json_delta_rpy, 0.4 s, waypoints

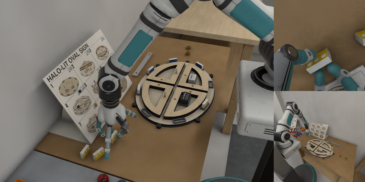R 578 166 31, 0 0 -100, 99 -15 0, 27, tips 0 -21 146, 112 -36 129, 13 18 146, -12 18 146, -112 -36 129. Base. Camera 292 849 786, 22 -77 -60, -96 -27 -1

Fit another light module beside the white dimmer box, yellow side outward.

{"arm": {"position": {"x": 0.1, "y": 0.0, "z": 0.3}, "grip": 0.06, "thumb": {"thumb_x": 0.0, "thumb_y": 11.0, "thumb_z": 0.0}, "index": {"index_x": 0.1, "index_y": 0.0, "index_z": -0.1}, "middle": {"middle_x": -4.0, "middle_y": -6.0, "middle_z": 0.0}, "ring": {"ring_x": 3.5, "ring_y": -5.9, "ring_z": 0.2}, "little": {"little_x": 0.3, "little_y": 0.0, "little_z": 0.2}}, "base": {"forward": -0.5, "left": 0.1, "turn_left": 0.0}}
